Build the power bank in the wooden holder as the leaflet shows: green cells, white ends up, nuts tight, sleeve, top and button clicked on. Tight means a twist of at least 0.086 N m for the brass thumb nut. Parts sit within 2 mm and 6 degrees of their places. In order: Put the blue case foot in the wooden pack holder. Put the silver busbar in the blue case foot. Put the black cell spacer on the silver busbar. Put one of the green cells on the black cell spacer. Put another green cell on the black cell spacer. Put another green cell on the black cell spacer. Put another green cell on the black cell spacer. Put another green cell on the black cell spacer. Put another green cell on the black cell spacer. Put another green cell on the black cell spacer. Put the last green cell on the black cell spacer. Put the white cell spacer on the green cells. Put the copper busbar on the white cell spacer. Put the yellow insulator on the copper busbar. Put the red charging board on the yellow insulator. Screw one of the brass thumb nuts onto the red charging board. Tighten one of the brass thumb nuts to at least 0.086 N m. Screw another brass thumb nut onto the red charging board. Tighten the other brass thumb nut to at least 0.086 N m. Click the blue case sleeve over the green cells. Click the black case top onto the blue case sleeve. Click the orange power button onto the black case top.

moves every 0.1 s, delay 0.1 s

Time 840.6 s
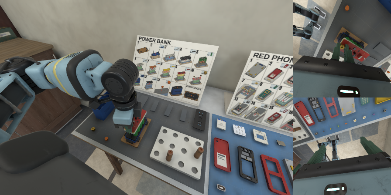C543 R594562240500600501588501452110e627533175 L482595305500600500509500600014e407550321 E528543

hold
hold
L500500500500496500500
L500500500500478500500
L500500500500458500500e499497500
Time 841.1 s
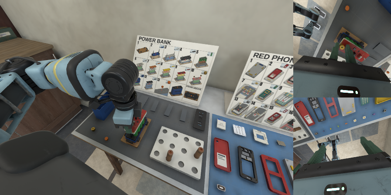C543 R594562240500600501588501452110e627533175 L482595305500600500507500600021e407550321 E528543

L500500500501448500500
L500500500501446501500
L500500500500446500500
L500500500500446500500e499498500
L500500500500447500500
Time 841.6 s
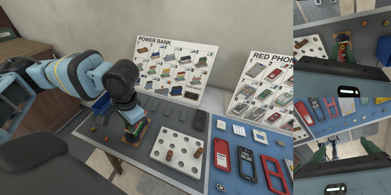C543 R594562240500600501588501452110e627533175 L482595305500600500425500567021e407550321 E528543

L500500500501447500500
L500500500501446500500
L500500500500446500500e500498500
L500500500500447500500
L500500500500447500500
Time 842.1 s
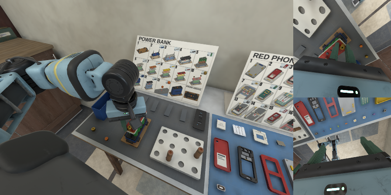C543 R594562240500600501588501452110e627533175 L482595305500600500404500472021e407550321 E528543

L500500500500446500500e500499500
L500500500500446500500
L500500500501446500500
L500500500501447500500e500498500
L500500500500447500500
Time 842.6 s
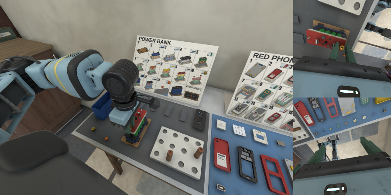C543 R594562240500600501588501452110e627533175 L482595305500600500473500404021e407550321 E528543

L500500500500446500500
L500500500500446500500
L500500500500447500500e500498500
L500500500500447500500
L500500500501446500500
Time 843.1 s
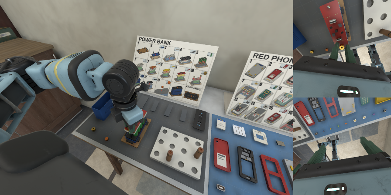C543 R594562240500600501588501452110e627533175 L482595305500600500567500425021e407549321 E528543

L500500500501446500500
L500500500500450500500e499497500
L500500500500469500500
L500500500500489500500
hold
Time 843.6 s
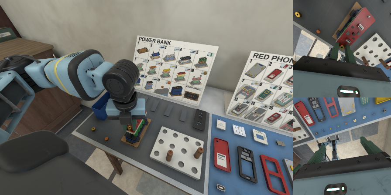C543 R594562240500600501588501452110e627533175 L482595305500600500600500503021e407549321 E528543

L500500500500500500487
hold
hold
hold
L500500500500504500500
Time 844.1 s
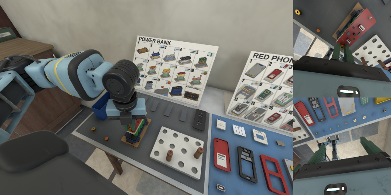C543 R594562240500600501588501452110e627533175 L482595305500600500600500505014e407549321 E528543

L500500500500523500500
L500500500500543500500
L500500500499552500500
L500500500499554500500
L500500500499553500500e500498500
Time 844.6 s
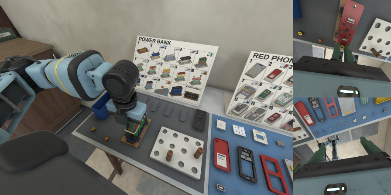C543 R594562240500600501588501452110e627533175 L482595305500600500588500453014e407550321 E528543

L500500500500553500500
L500500500500553500500
L500500500499554500500
L500500500499554500500e500499500
L500500500499554500500
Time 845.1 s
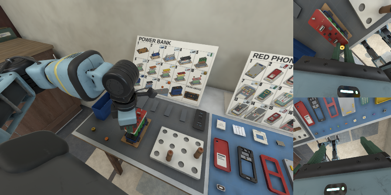C543 R594562240500600501588501452110e627533175 L482595305500600500508500400014e407550321 E528543

L500500500500553500500
L500500499500553500500
L500500499499554500500e500498500
L500500499499554500500
L500500500499553500500
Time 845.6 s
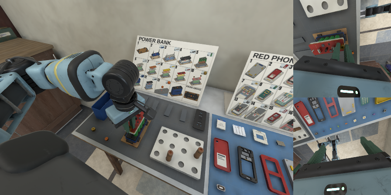C543 R594562240500600501588501452110e627533175 L482595305500600500419500441014e407550321 E528543

L500500500499553500500
L500500500500554500500
L500500500500554500500e500498500
L500500500500554500500
L500500500499553500500
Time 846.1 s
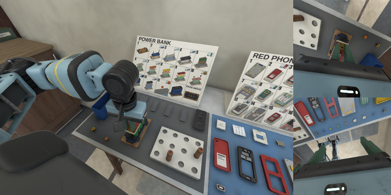C543 R594562240500600501588501452110e627533175 L482595305500600500407500537014e407550321 E528543

L500500500499554500500
L500500500500554500500e500499500
L500500500500553500500
L500500500500549500500
L500500500500531500500
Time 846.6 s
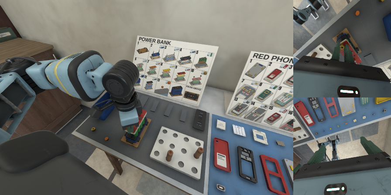C543 R594563240500600501588501452110e627533175 L482595305500600500481500598014e407550321 E528543

L500500500500511500500
hold
hold
L500500500500500500514
L500500500500500500507
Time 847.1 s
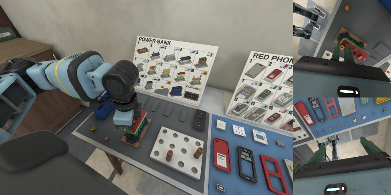C543 R594562240500600501588501452110e627533175 L482595305500600500509500600014e407551321 E528543

hold
hold
L500500500500496500500
L500500500500478500500
L500500500500458500500e501497500
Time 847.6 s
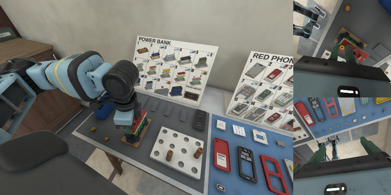C543 R594562240500600501588501452110e627533175 L482595305500600500502500600021e407551321 E528543

L500500500500449500500
L500499500500447500500
L500500500500446500500
L500500500501446500500e501498500
L500500500501447500500
